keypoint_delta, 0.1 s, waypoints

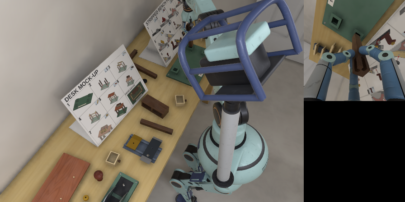R 229 999 1246, 19 98 7, -88 14 46, 13, tips 0 -7 145, 18 9 146, -15 7 146. Base. Camera 1167, 0 80 59, 100 -1 0

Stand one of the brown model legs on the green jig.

R494506498488502506512498494t500502499i491497497m510498496 B500500500
